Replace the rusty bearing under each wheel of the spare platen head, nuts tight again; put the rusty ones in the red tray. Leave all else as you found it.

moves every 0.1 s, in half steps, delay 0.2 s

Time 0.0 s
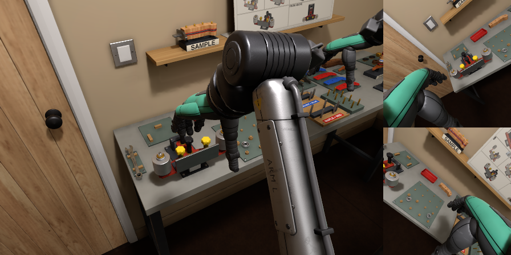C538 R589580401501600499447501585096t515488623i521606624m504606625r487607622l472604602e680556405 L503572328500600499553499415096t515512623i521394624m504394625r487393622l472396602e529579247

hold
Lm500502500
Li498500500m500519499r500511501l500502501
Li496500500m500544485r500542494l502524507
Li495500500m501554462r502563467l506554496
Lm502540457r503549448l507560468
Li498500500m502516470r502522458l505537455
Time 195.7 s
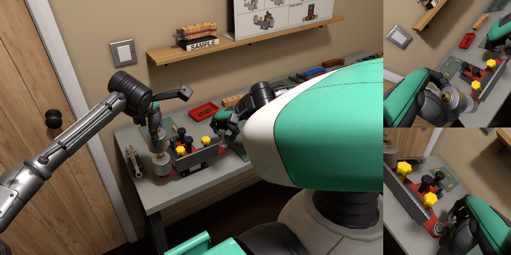C538 R518627401499600501427498569006t518532606i519560606m506545565r490541557l478542552e622577390 L469602373500600500509500400045t517485625i523425626m506425625r490457556l478458551e429567275

R507438511499492496500t499489500i499511501m500499505r500500504l501498503 L528502516
R518456529500480498500t499489502i498512501m500500506r500499503l500499502 L543498524
R532478551500466500500t500493501i499508501m500500506r500499506l501498503 L554498532
R543496570500454500500m500500505l501498503 L566500537500498500500
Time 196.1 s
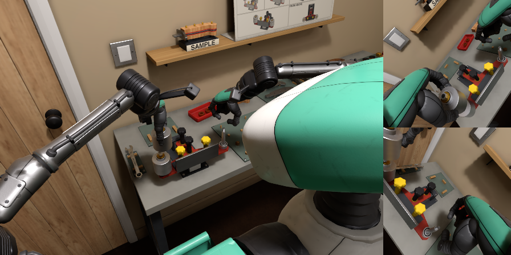C538 R520614404501600500423501563020t517522606i517570607m506544569r490541560l478540554e624573388 L474602376500600500509500400045t515485625i523425626m506425625r490457556l478458551e430564280

R551504584500446500500t500499500r500500504 L571502540
R553506588500442500500r500500502l501500502 L575502542e538468566
R551504586500440500500r500500502 L575502542
R543504570502450500500l500500501e491510507 L573500542
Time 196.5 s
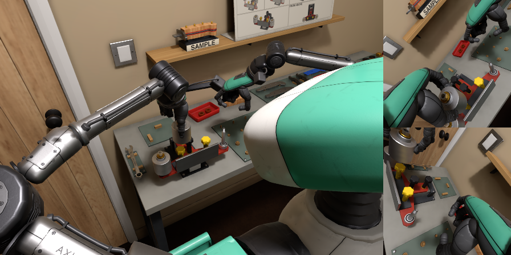C538 R530613421501600499405501531025t517519606i517574608m506544574r490540565l479538557e630580386 L489603385500600500510500400045t515485624i523425626m506425625r490457556l478458551e436559294

R530502548502464500500i500501500l500500501 L573500542500498500500
R517500526502480498500 L571500540
Rl500501501 L566500535e549486553
R500500500500498500500 L557500530e543488542
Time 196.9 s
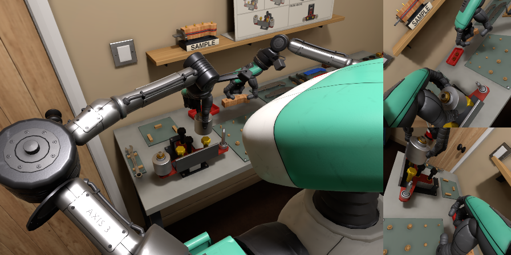C538 R537614432500600500400500503025t517519606i517574608m506544574r490540566l479538559e628581388 L505603394500600499511499401045t515485624i523425626m506425625r490457556l478458551e447555309

R500498498 L545500524e536492533
L532504518
L521512511
L511512506
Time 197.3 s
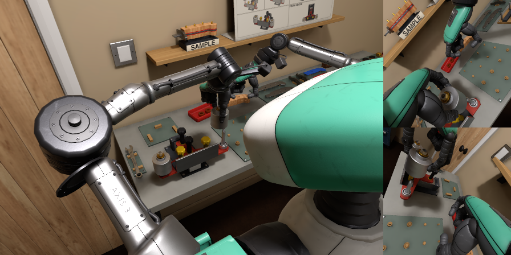C538 R537614432500600500400500502025t517519606i517575608m506544574r490540566l479539559e627581388 L515604400500600499511499401045t515485624i524425626m506425625r490457556l478458551e455553316

L506512503
L502508500
hold
hold
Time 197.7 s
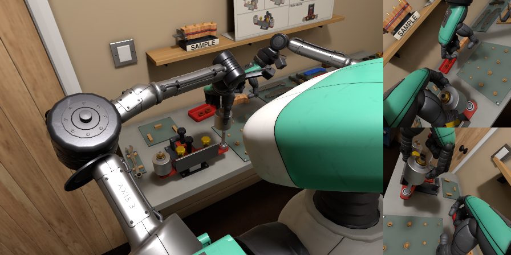C538 R537614432500600500400500502025t517519606i517575608m506544574r490540566l479539559e627581388 L517607401500600499511500401045t515485624i524425626m506425625r490457556l478458551e456554318

L500498498
L504502497
L506506497
L504516497500498500500
L502526498
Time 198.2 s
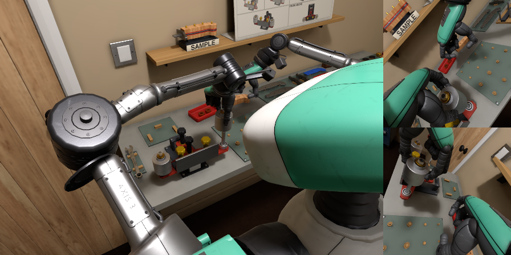C538 R537614432500600500400500502025t517519606i517575608m506544574r490540566l479539559e628581388 L517608401500600500511500401045t515485624i524425626m506425625r490457556l478458551e456554318

L500534500
L498538500
L500538498e497508504
L500532498e499506504
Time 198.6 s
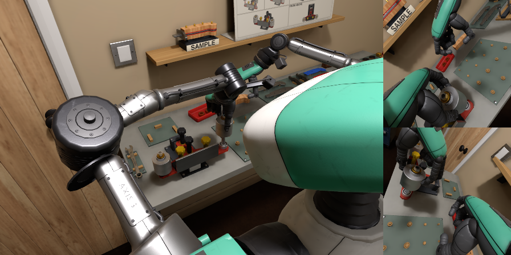C538 R537614432500600500400500502025t517519606i517575608m506544574r490540566l479539559e628581388 L518614401500600500512500401045t515485624i524425626m506425625r490457556l478458551e456556319

L500522500e499506504
L500516500e499506504
Le500504502
L500500498
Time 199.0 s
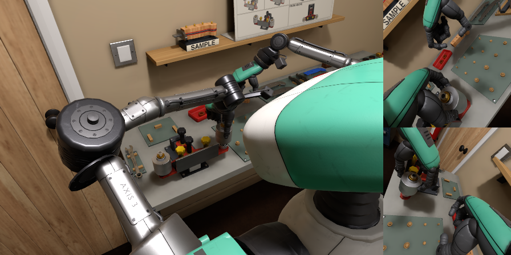C538 R537614432500600500400500502025t517519606i517575608m506544574r490540566l479539559e628581388 L518621401500600500512500401045t515485624i524425626m506425625r490457556l478458551e455558321

hold
R500498498
hold
L500498500
hold
L502498500
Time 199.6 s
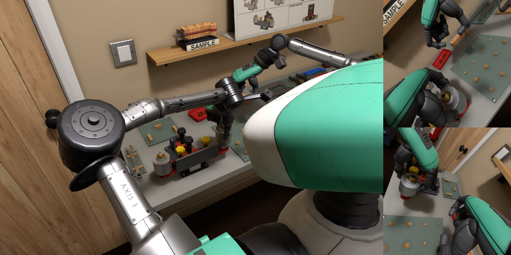C538 R537614432500600500400500502025t517519606i517575608m506544574r490540566l479539559e628581388 L518622400500600500511500401045t515485624i524425626m506425625r490457556l478458551e455558321

hold
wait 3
L498500498
L496500497
L496502497
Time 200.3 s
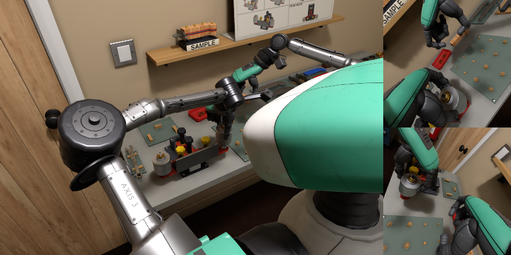C538 R537614432500600500400500502025t517519606i517575608m506544574r490540566l479539559e628582388 L518622401500600500511500401045t515485624i523425626m506425625r490457556l478458551e455559321

L498502498
L500502498
L500500500
L500502500
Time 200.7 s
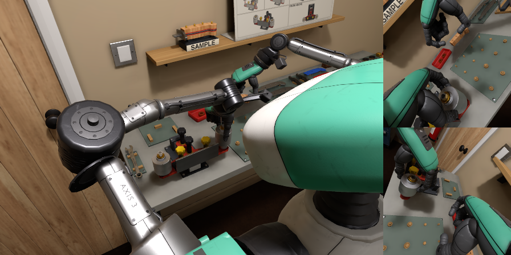C538 R537614432500600500400500502025t517519606i517575608m506544574r490540566l479539559e628582388 L517623400500600500511500401045t515485624i524425626m506425625r490457556l478458551e455559321

hold
L500500498
L500500498
L500500500
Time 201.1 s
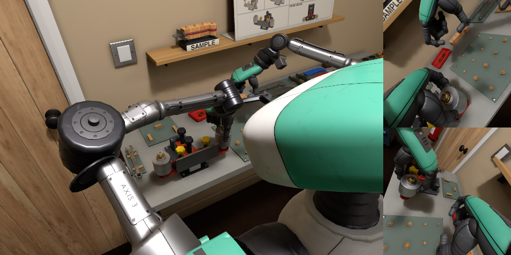C538 R537614432500600500400500502025t517519606i517575608m506544574r490540566l479539559e628582388 L517624400500600500511500401045t515485624i524425626m506425625r490457556l478458551e455559321

L500500500
L502500500
L506500501
L504498503
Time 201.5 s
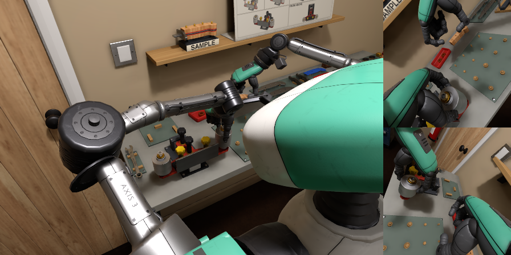C538 R537614432500600500400500502025t517519606i517575608m506544574r490540566l479539559e628582388 L517625400500600500512500401045t515485624i524425626m506425625r490457556l478458551e455559321

L500498502
L498498500
L496498497
L499500496
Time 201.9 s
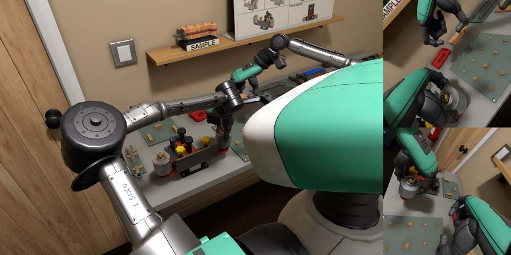C538 R537614432500600500400500502025t517519606i517575608m506544574r490540566l479539559e628582388 L518625401500600500512500401045t514485624i523425626m506425625r490457556l478458551e455560322

hold
L503498496
L504498499
L504500501
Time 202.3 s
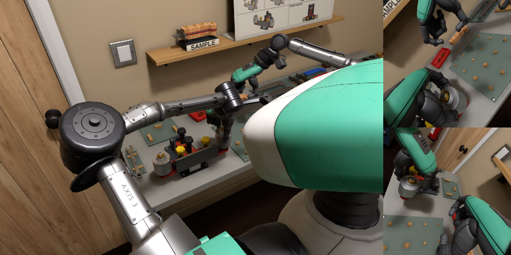C538 R537614432500600500400500502025t517519606i517575608m506544574r490540566l479539559e628582388 L517625400500600500511500401045t514485624i524425626m506425625r490457556l478458551e455560322

L502500500
L500500500
L498500502
L498500500
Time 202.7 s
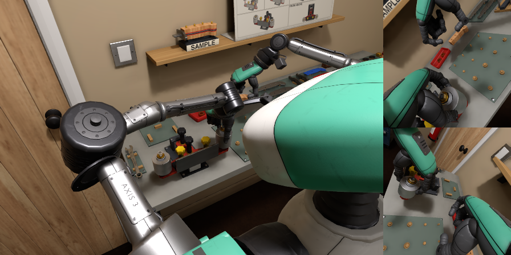C538 R537614432500600500400500502025t517519606i517575608m506544574r490540566l479539559e628582388 L518625401500600500512500401045t514485624i524425626m506425625r490457556l478458551e455560322

L498500498t505456485i498522494m499521493
L499502496
hold
L500504498
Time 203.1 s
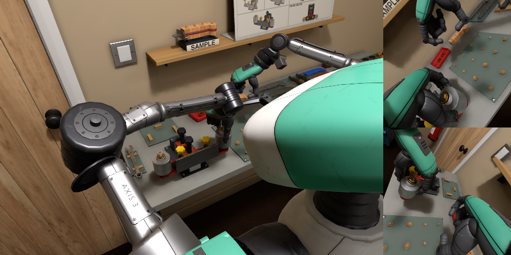C538 R537614432500600500400500502025t517519606i517575608m506544574r490540566l479539559e628581388 L517626401500600500511500401045t514485624i524425626m505425625r490457556l478458551e455560322

L502506500
L502504500
hold
L500500500
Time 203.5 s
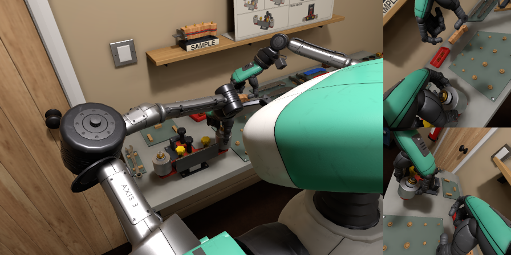C538 R537614432500600500400500502025t517519606i517575608m506544574r490540566l479539559e628582388 L518627400500600500511500401045t514485624i524425626m505425625r490457556l478458551e455561322

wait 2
L500502500
L500504500t503466491i498517496m500516495
Lt501488499i500506500m500506499
Lt500501500i500499500m500499500
L500506500t500501500i500499500m500499500
Lt500501500i500498500m500498500
Lt500501500i500498500m500498500
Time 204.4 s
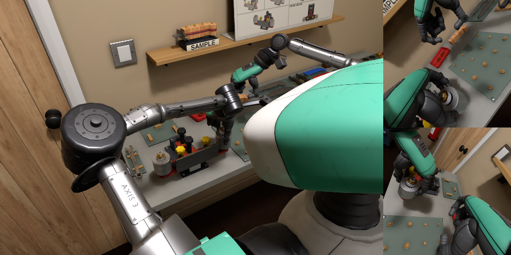C538 R537614432500600500400500502025t517519606i517575608m506544574r490540566l479539559e628582388 L518627401500600500511500401048t514487625i524424626m505423625r490457556l478458551e455561322

Lt500505500i500495500m500495500r500501501l500501501
Lt501509499i500490500m500490500r500501502
Lt501507500m501491500r500502506l501502505
Lt500502500m501495500r500501504l501501504
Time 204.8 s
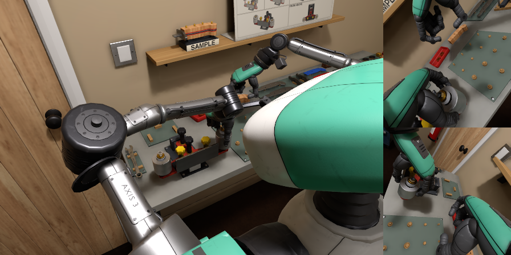C538 R537614432500600500400500502025t517519606i517575608m506544574r490540566l479539559e628582388 L518628400500600500511500401056t514491625i524420626m505419625r490458556l478459551e455561322

L500496500t500499500l501502504
L500482500r500502503l501501503e504488497
L500464498t500499500r500502503e501482490
L499444496r500501503e500476484
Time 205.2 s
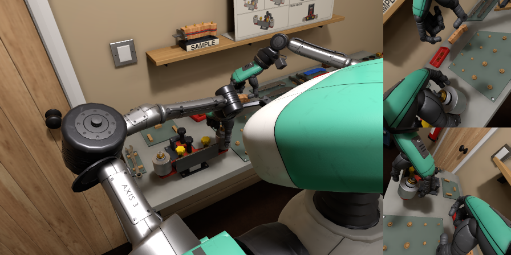C538 R537614432500600500400500502025t517519606i517575608m506544574r490540566l479539559e628581388 L517626401500600500512500401067t515494624i524413626m506412625r490460562l479462557e455560322

L491432493l500500501
L472440486r500499502
L451462475500498500500l500499501
L428480464500496500500
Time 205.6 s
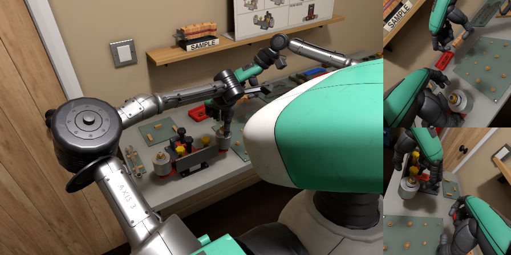C538 R537614432500600500400500502025t517519606i517575608m506544574r490540566l479539559e627582388 L516615400500600500512500401066t515494624i524413626m506412625r490461564l479462558e455556319

R498498498t500502500i500497500 L413488458500496500500e443504432
R491498489500502500500t501508500i500495500 L405490455500496500500e444508424
R485496474t501509500i500495500 L405490453500496500500e446516420
R472492452500506498500i501495500 L405492453498496500500e452522421
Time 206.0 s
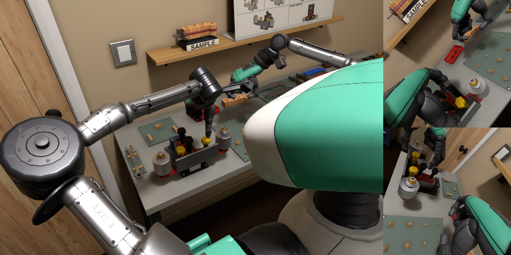C538 R536614432500600500400500503021t517522606i517572608m506544574r490540566l479539559e628581388 L497611391500600500515500401066t515494624i524413626m506412625r490460566l479461559e442557303

R461486432502508500500t499500500i501495500 L407490453498494500500e456526419
R452484421500508500500t500499500 L409490454e464528423
R453484417500508500500t501500500i500498500 L415492456500496502500e471528428
R452486419500510500500t500500499i500498499 L434494469e483522447
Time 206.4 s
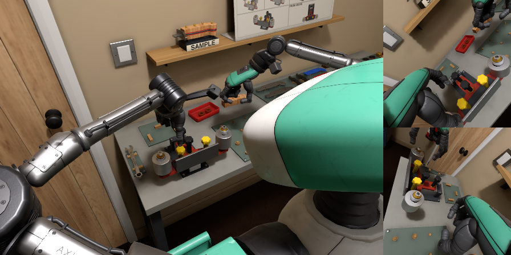C538 R530612421500600500400500507013t517527606i518566608m506544574r490540566l479539559e628580388 L480609382501600500518500402066t515494624i524413626m506412625r490460566l479461559e434561290

R456488425500508500500t500506497i501492497m500500498r500500498l500500499 L456496480e491514464
R467490445498506502500t500501500i500499500m500500501r500500499l501500500 L481498491498498500500e494506481
R480492467500504502500t501506499i501496499m500500499r500500498l500500499 L494498497
R492498483t500499502i499504502m500500501r500500501l500500501
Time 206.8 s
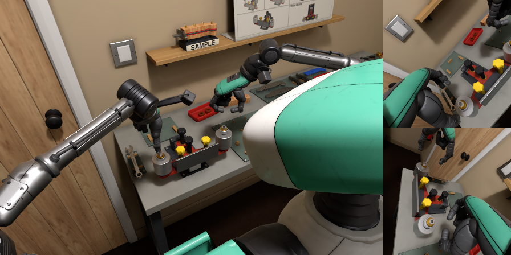C538 R519609403501600500401501514007t517530605i518561606m506544573r490540565l479539559e624575388 L467608376501600500519500402066t515494624i524413626m506412625r490460566l479461559e429566277

Rt500498501m500500501
hold
hold
hold
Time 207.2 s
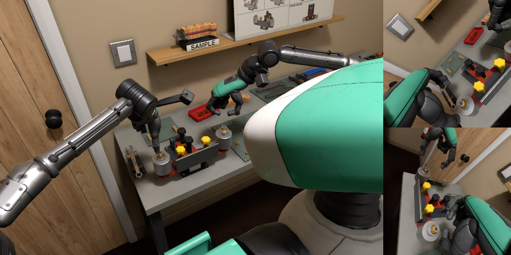C538 R518609401500600500401500515011t518529606i517565608m506544574r490540566l479539560e624575388 L467608376500600499520499402066t515494624i524413626m506412625r490460566l479461559e429566277

hold
Li499499500m500501500
Lt500504500i497494500m499513496
Lt500511501i495488500m499534480
Lt500515499i493485498m500539462
Lt500513498i494489497m501527460
Li496494498
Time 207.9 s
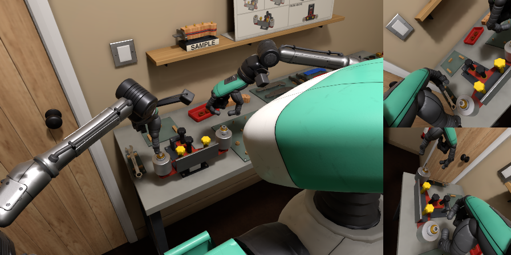C538 R518609401500600500401500515011t518529606i517565608m506544574r490540566l479539560e624575388 L467608376500600499520499402066t515502625i520403626m505439612r490460566l479461559e429566277

Lm501503490
Lm500501494
Lm500500495
R500502500500492500500 L502506500500494500500t500490502i500505502
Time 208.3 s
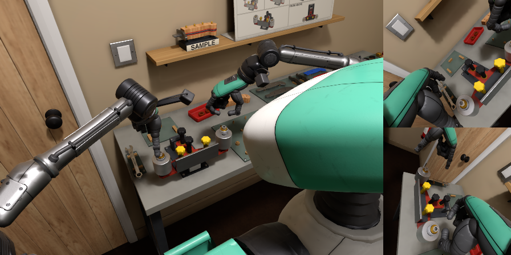C538 R518609401500600500401500515011t518529606i517565608m506544574r490540566l479539560e624575388 L467608376500600499520499402072t515512623i515394623m506457579r490460566l479461559e429566277

R498506500500480500500 L502516498500484500500t500484502i500511502
R498514500500458500500 L502524498500474500500t500486499i500511501
R498522500500436498500 L502528498500470500500t500490495i500511498
R498528500498420498500 L503532496500466500500t500492489i500511491
